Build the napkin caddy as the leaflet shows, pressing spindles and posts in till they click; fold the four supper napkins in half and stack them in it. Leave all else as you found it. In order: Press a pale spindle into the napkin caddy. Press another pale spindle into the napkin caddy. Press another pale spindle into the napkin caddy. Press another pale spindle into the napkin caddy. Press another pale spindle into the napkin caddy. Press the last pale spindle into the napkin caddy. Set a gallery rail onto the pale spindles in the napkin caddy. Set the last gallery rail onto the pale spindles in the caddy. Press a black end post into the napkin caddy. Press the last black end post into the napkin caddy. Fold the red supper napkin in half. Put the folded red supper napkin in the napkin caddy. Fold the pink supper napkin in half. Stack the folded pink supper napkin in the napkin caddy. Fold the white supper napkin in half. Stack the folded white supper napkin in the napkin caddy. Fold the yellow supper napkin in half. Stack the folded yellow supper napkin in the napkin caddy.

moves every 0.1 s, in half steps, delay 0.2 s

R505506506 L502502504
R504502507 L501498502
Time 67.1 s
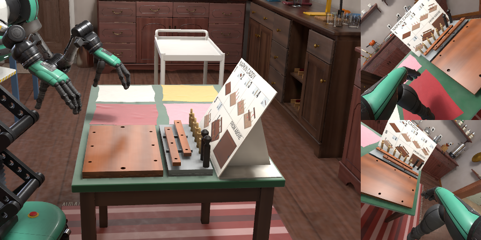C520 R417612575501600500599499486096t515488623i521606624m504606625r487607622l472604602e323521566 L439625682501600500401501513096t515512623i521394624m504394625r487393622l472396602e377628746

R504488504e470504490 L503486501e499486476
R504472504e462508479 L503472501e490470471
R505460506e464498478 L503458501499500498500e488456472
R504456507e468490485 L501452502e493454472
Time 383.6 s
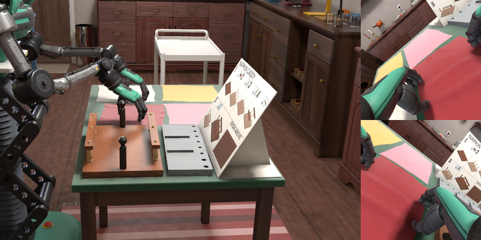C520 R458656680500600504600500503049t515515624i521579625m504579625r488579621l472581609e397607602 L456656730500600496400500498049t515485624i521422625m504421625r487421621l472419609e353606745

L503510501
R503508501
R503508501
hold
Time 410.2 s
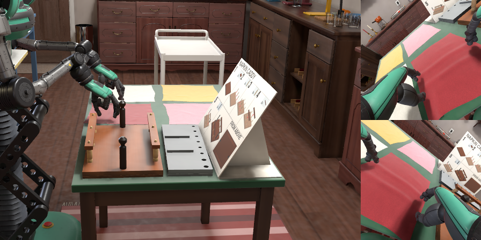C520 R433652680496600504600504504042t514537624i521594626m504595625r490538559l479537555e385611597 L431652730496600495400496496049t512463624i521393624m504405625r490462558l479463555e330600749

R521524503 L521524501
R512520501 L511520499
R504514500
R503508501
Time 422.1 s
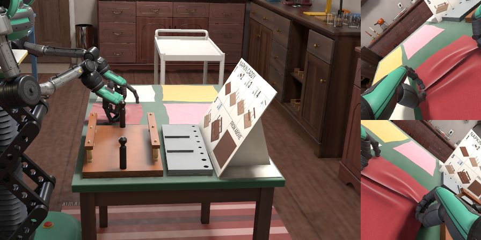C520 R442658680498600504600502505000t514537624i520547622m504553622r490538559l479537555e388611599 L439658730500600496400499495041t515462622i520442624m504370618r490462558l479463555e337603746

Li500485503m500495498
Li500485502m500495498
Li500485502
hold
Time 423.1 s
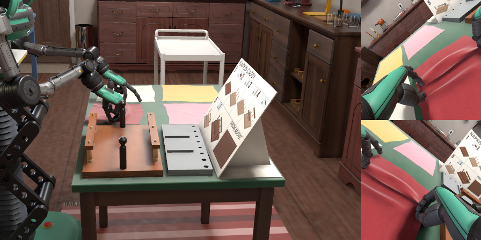C520 R441658680498600504600502505001t514537624i521548622m504558624r490538559l479537555e388611599 L439658730500600496400500496051t512463624i520433626m504360614r490462558l479463555e337603746

Rm500512502 Li500486501
Rm500512502 Li500485501
Rm500513502 Li500484501
Rm500514502
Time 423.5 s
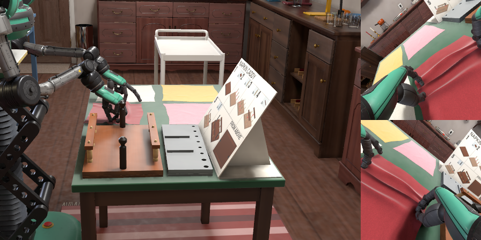C520 R441658680498600504600502505005t514537624i521548622m504567624r490538559l479537555e387611599 L439658730500600496400500496053t512463624i520430626m504360614r490462558l479463555e337603746

Rm500514502 Li501484500
Rm500514502
Rm500515502 Li501485500
Rm500515502 Li500484499
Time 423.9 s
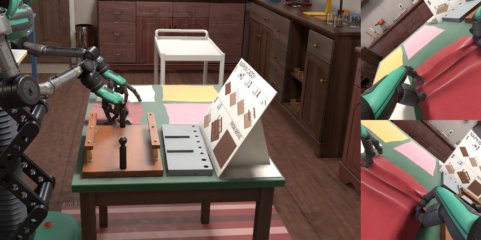C520 R441658680498600504600502505009t514536624i521548622m504574624r490538559l479537555e387611599 L439658730500600496400500496056t512463624i520424626m504360614r490462558l479463555e336603746

Rm500515501 Li500484499
Rm500515501
Rm500515501 Lt501498499
Lt502496498
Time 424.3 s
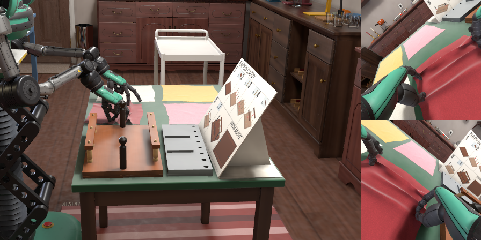C520 R441658680498600504600502505013t514536624i521548622m504581624r490538559l479537555e387611599 L439658730500600496400500496063t512463624i521409626m504360614r490462558l479463555e337603746

Lt503496498
Lt504496498
Lt506494497
Lt500499500
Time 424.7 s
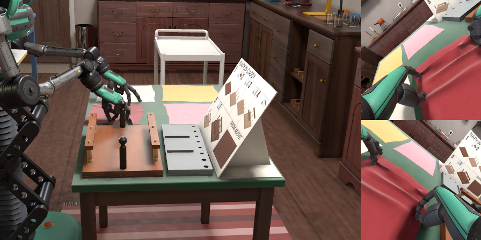C520 R441658681498600504600502505016t514536624i521548622m504586624r490538559l479537555e387611599 L439658730500600496400499495063t514461622i521405625m504360614r490462558l479463555e337603746

Lt497503502
Lt495505503
hold
Lt498503502
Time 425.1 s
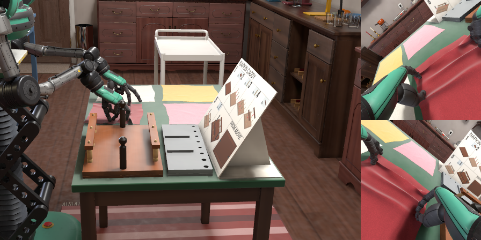C520 R441658681498600504600502505016t514536624i521548622m504586624r490538559l479537555e387611599 L439658730500600496400500495062t515460623i521406625m504360614r490462558l479463555e337603746

Lt499502501
Lt500502499
Lt501505500
R509506500 L503506501t501507500
R509502500 L503500501t500502500
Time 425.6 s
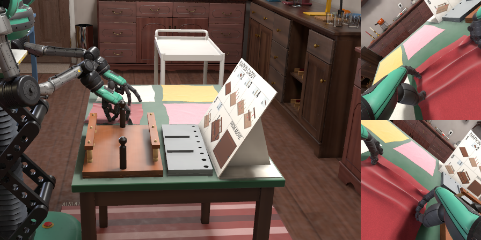C520 R441658681498600504600502505016t514536624i521548622m504586624r490538559l479537555e387611599 L439658730500600496400500495062t514460623i521405625m504360614r490462558l479463555e337603746

R510498502 L503496501t499499500
R509494500 L503494501t498498501
R505496502 L503496501t498499501
R503502501 Lt498500501
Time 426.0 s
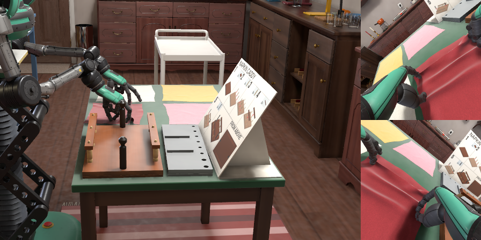C520 R442657681498600504600502504020t514536624i521548622m504594626r490538559l479537555e388611599 L439657730499600496400499496066t514463623i521405625m504360614r490462558l479463555e337603747

hold
R503502501 L504502500
Li500502500
R503504501 Li500512501
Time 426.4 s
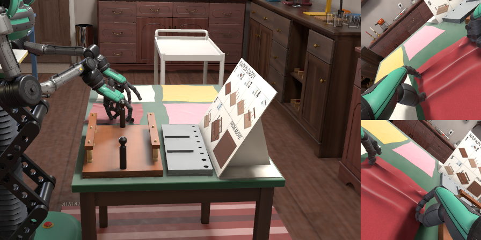C520 R442656680498600504600502505020t514536624i521548622m504595626r490538559l479537555e388611599 L439656730499600496400499495066t512463624i521405625m504360614r490462558l479463555e337603747

hold
Li500509500
hold
hold
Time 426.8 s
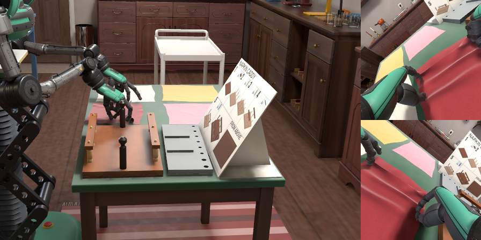C520 R442656680498600504600502505020t514536624i521548622m504595626r490538559l479537555e388611599 L439656730499600496400499495061t512463624i521415626m504360614r490462558l479463555e337603747

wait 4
Ri500511503m500510500
Ri500507501m500516498
Ri500508501m500516497
Ri500509501m500516496
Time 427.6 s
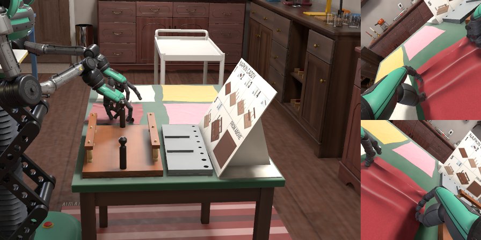C520 R442656680498600504600502505028t514536624i521555624m504604625r490538559l479537555e388611599 L439656730499600496400499495059t512463624i521418626m504360614r490462558l479463555e337603747

Ri500511502m500516495
Ri500511501m500514495
Ri500511501m500511496
Ri500511500m500507497
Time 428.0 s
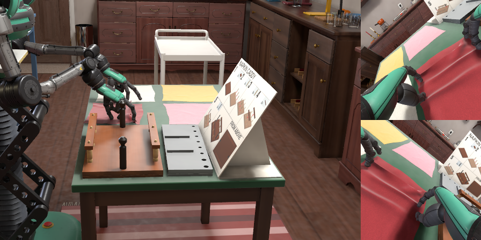C520 R442656680498600504600502505042t514537624i521565625m504622620r490538559l479537555e388611599 L439656730499600496400499495059t512463624i521418626m504360614r490462558l479463555e337603747

Ri500512500m500506498
Rm500505498
Rm500504499
Rm500504498
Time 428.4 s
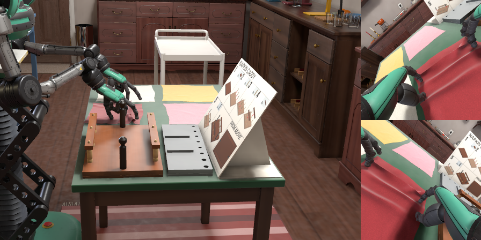C520 R442656680498600504600502505055t514537624i521580625m504634616r490538559l479537555e388611599 L439656730499600496400499495059t512463624i521418626m504360614r490462558l479463555e337603747

Rm500504498 L503506501
R503510501 L503510501
R503514501m500502499 L503514501
R503516501m500501500 L504516500
R503516501 L504516500
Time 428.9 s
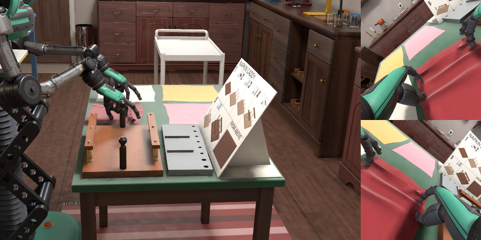C520 R442657680498600504600502505058t514537624i521581625m504639614r490538559l479537555e388611599 L439656730499600496400499496059t512463624i521418626m504360614r490462558l479463555e337603747

R503514501 L503514501
R503512501 L503512501501500502500
R503512501499500503500 L503512501t502497499
L503510501t503500499
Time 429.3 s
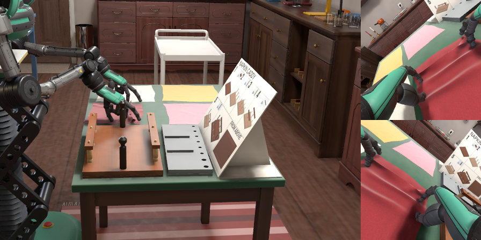C520 R442658680498600504600502504059t514537624i520582625m504640614r490538559l479537555e388611599 L439658730500600496400499495059t512463624i521418626m504360614r490462558l479463555e337603746

R504510503 Lt504502499
R503510501 Lt502499499
Lt498499500
R503508501
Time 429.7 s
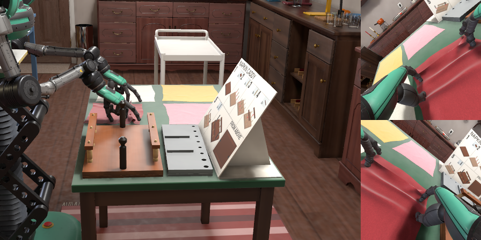C520 R442658680497600504600502504059t514537624i520581625m504640614r490538559l479537555e388611600 L440658730499600496400499496059t515463623i521418625m504360614r490462558l479463555e337603746

Lt497500501
Lt499501501
R503510501
hold
Lt502498498
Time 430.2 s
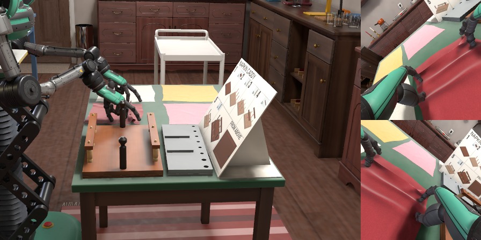C520 R442658680497600504600502504059t514536624i520581625m504640614r490538559l479537555e388611599 L440658730500600496400499495057t514461623i521418625m504360614r490462558l479463555e337603746

Lt502500499
Lt502499499
Lt499501501
Lt498501501i500507500
Li501509501
Lt499501501
Li501510501
Li500512499
Li500513499
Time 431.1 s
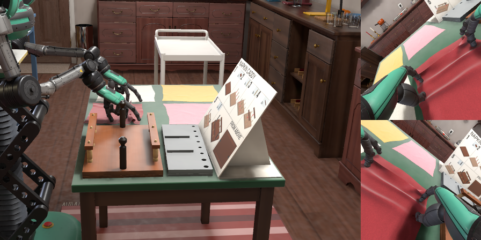C520 R442658680497600504600502504059t514536624i520581625m504640614r490538559l479537555e388611599 L440658730500600496400500495057t513462624i521421627m504360614r490462558l479463555e337603746

Li499513499
Li499512499
hold
hold
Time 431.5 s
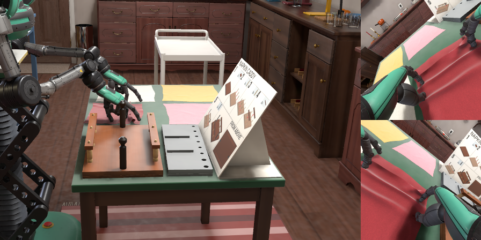C520 R442658680497600504600502504059t514536624i520581625m504640614r490538559l479537555e388611599 L440658730500600496400500495053t512463624i521428627m504360614r490462558l479463555e337603746

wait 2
Ri501491501
Ri501493502
Ri501492501
Ri501489500
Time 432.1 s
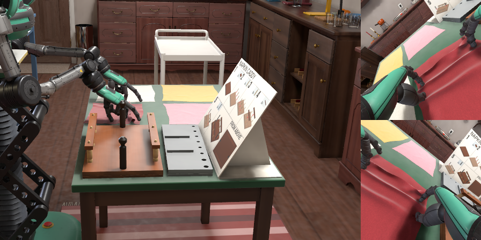C520 R442658680498600504600502504058t514536624i521581625m504640614r490538559l479537555e388611599 L440658730500600496400500495051t512463624i521433627m504360614r490462558l479463555e337603746

Ri500488499
Ri500488499
Ri500487499
Ri500487499
R496512502
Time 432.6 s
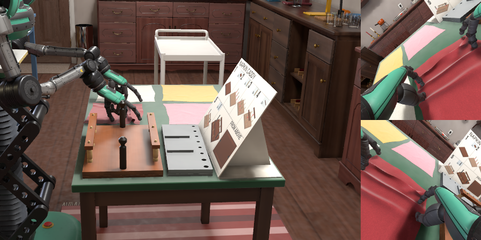C520 R443658680498600504600502504055t514537624i521574627m504640614r490538559l479537555e388611599 L440658730500600496400500495051t512463624i521433627m504360614r490462558l479463555e337603746

hold
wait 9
R499512503 L501512502
R501510502500500500500 L503512501500500500500
R504510503 L505510502
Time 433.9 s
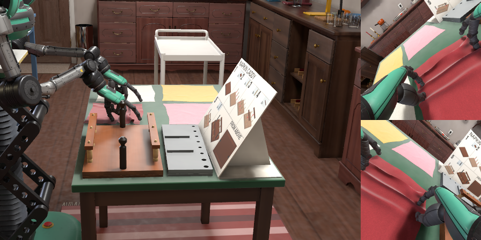C520 R443658680498600505600502504053t514537624i522569627m504640614r490538559l479537555e388611599 L440658730500600496400500495051t512463624i521433627m504360614r490462558l479463555e337603746

R505508502 L505510502500500500500
R505508502500498500500 L505510502
R508508503499498498500 L506508504500500500500
R505508502i500498499 Lt501499499
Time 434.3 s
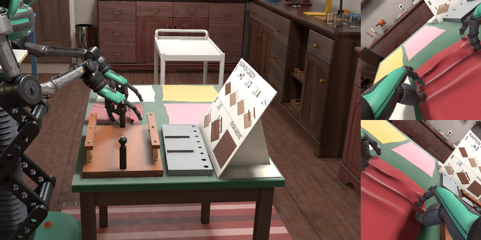C520 R444658681499600505600501504051t514537624i521566627m504640614r490538559l479537555e388611600 L441658730501600496400501495050t512463624i521436626m504360614r490462558l479463555e337603746

Lt501501499
Lt501502499
L504508500t501501499
Lt501497499
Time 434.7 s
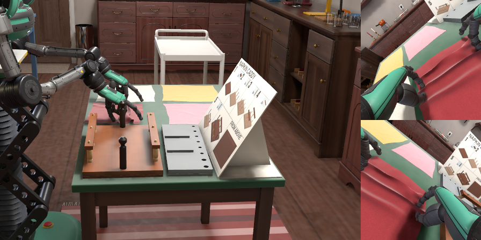C520 R444658681500600505600500505049t514537624i521562625m504640614r490538559l479537555e388611600 L441658730501600496400501496050t513465624i521438626m504360614r490462558l479463555e338603746

Lt499497500
Li500507500
Lt498500501i500515494
L503508501i500514495
hold
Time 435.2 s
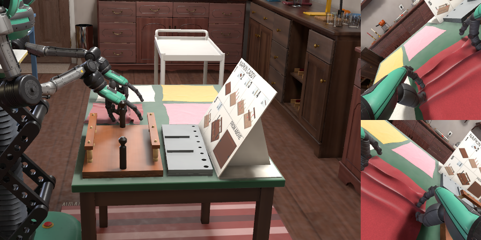C520 R444658681500600505600500505049t514537624i521562625m504640614r490538559l479537555e388610600 L441658730502600496400501496047t513462623i521441626m504360614r490462558l479463555e338604746

Lt501498499i499507496
Lt502495498i499506496
Lt503496498
Lt504494497
Lt505492497i500506497
Lt506489496
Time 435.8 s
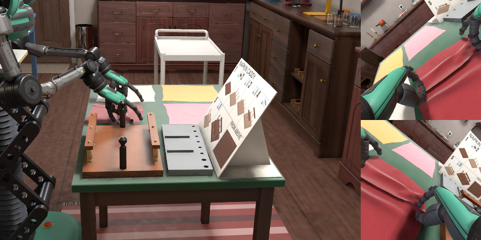C520 R444658681499600505600500505049t514537624i521562625m504640614r490538559l479537555e388611600 L441658730501600496400501496042t513463623i520451621m504360614r490462558l479463555e338604746

Lt507486495
Lt508483494
Lt509480493
Ri500493500 Lt510478492
Ri499485494 Lt511478491
Ri499485494 Lt512480492
Ri499489495 Lt512482493
